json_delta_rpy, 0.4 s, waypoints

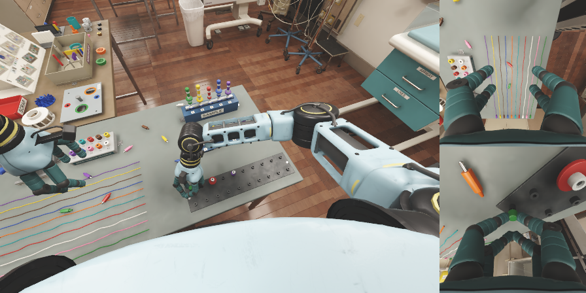R 282 72 42, -38 22 -90, -52 -85 1, 8, tips 18 -12 130, 19 13 130, -19 5 130, -19 -5 130. L 314 304 253, 0 -1 -100, -98 -19 0, 61, tips 18 38 131, 19 -39 131, -19 -38 131, -19 38 131. Base. Head -10 60. Camera 118 -9 608, 49 -9 -87, -17 -99 0

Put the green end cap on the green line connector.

{"right": {"position": {"x": 24.9, "y": -14.6, "z": 71.0}, "grip": 0.00, "thumb": {"thumb_x": 0.0, "thumb_y": 25.9, "thumb_z": -15.0}, "index": {"index_x": 0.0, "index_y": -38.0, "index_z": -28.0}, "middle": {"middle_x": 0.0, "middle_y": -35.5, "middle_z": -29.9}, "ring": {"ring_x": 0.0, "ring_y": 35.6, "ring_z": -30.0}}, "left": {"position": {"x": 0.1, "y": -0.1, "z": 0.0}, "thumb": {"thumb_x": 0.0, "thumb_y": -0.2, "thumb_z": 0.0}, "index": {"index_x": 0.0, "index_y": 0.3, "index_z": 0.0}, "middle": {"middle_x": 0.0, "middle_y": -0.5, "middle_z": -0.5}, "ring": {"ring_x": 0.0, "ring_y": 0.1, "ring_z": -0.1}}, "base": {"forward": -0.2, "left": -0.2, "turn_left": 0.0}}
